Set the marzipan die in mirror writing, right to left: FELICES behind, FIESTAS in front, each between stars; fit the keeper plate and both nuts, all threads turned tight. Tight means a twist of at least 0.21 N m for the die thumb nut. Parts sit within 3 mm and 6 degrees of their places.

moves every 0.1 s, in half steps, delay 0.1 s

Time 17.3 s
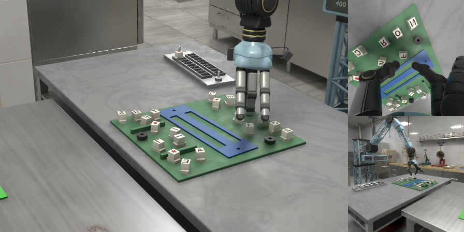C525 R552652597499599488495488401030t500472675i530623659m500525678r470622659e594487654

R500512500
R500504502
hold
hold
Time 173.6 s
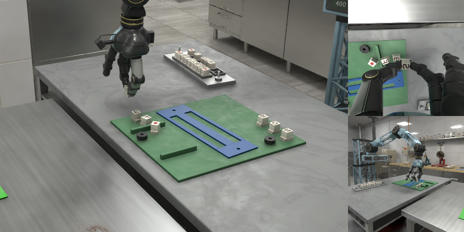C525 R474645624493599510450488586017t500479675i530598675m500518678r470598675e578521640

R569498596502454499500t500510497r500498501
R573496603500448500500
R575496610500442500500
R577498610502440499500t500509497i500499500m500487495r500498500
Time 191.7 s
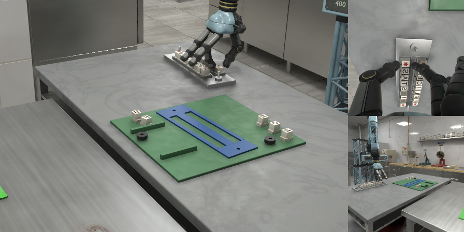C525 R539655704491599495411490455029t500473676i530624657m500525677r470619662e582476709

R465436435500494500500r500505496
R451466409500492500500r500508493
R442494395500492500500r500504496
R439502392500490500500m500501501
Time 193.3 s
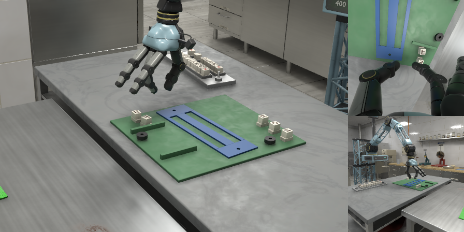C525 R490646618492599492429489431030t500473676i530624657m500526678r470625656e577502658

R462520429
R477532459
R490534483
R497524495
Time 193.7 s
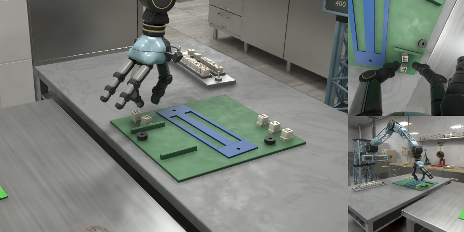C525 R484652607492599492430489430030t500473676i530624657m500526678r470625656e573513652

R499510498
R500504502500498502500
hold
hold
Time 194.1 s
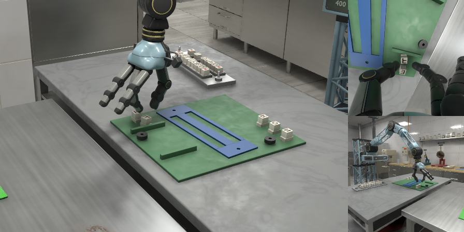C525 R484653607491599492430488429030t500473676i530624657m500526678r470625656e572514652

hold
R499510504
R499522506
R499536506
R500538502
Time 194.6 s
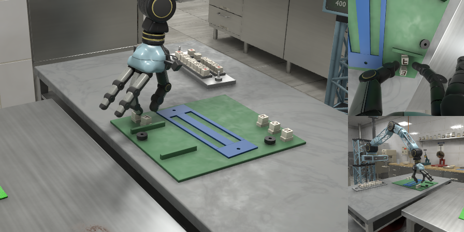C525 R484658608491599492430488429030t500473676i530624657m500526678r470625656e571516652

R500530500
R500518500
hold
R500500502
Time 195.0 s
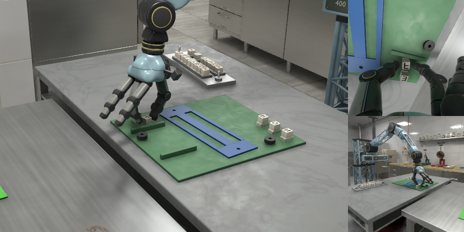C525 R484662608491599492430488429030t500473676i530624657m500526678r470625656e570519652

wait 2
Rt500501501m500498500
Rt500504501m500494500
Rt500504500
Rt500506500m500494500
Rt500502499m500498499
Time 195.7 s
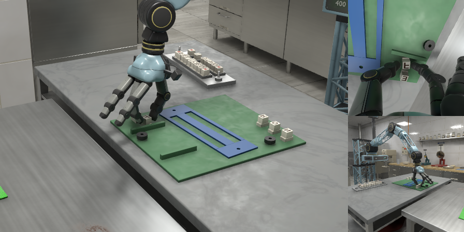C525 R484662608491599492430488429022t500475676i530624657m500521678r470625656e570519652

Rt500508498i500498502m500489496r500497503
Rt500514495i500493506m500479491r500493506
Rt500520492m500471487r500493506
Ri500492506r500492506
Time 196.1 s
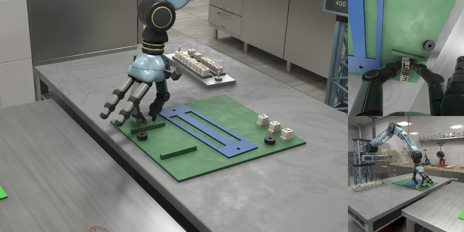C525 R484662608491599492430488429015t500479675i530621660m500517677r470621660e570519652

Ri500492506m500474488r500492506
Rt500517493i500492506m500476489r500492506
Rt500516494i500492505m500477490r500492505
R500498500t500515494i500492505m500478491r500492505
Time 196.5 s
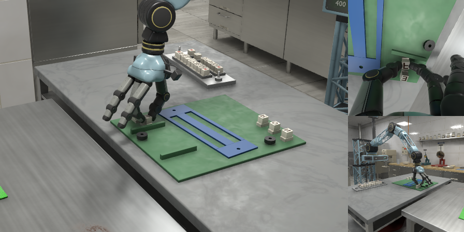C525 R484662608491599492430488429014t500479675i530612667m500517677r470612667e570519652

R500490500i500492505r500492505
R500480500i500492505m500479491r500492505
R500462500t500514494i500492505r500492505
R503450497i500494503r500493503
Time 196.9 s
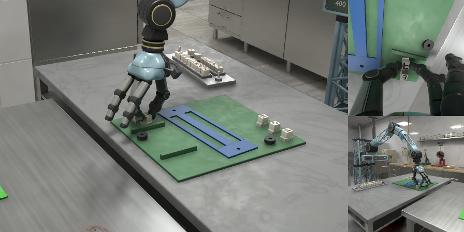C525 R484659608491599492430488429014t500479675i530602673m500517677r470602673e571516653

R514454485t500514495i500497501m500480492
R528468472r500497501
R537486460i500498501r500498501
R540496455
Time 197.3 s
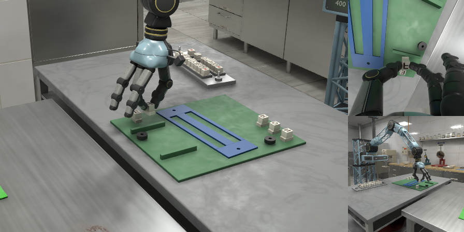C525 R488651604491599491430488429014t500479675i530598675m500517677r470596675e576511650

R542502455
R539510458
R528530472t500513495i500499500m500481492r500499500
R514548487
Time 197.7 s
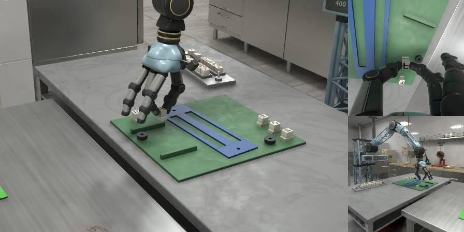C525 R496652594491599492431488429014t500479675i530596676m500517677r470595676e580512645

R503548497i500499500
R500534500498500500500
R500520500
R500510500
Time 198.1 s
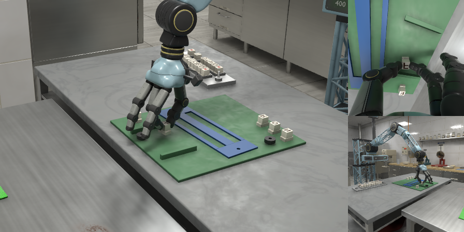C525 R497661593492599491430488429014t500479675i530595676m500517677r470594676e577517644

hold
hold
hold
Rt500506498m500491497
Rt500501500m500499500
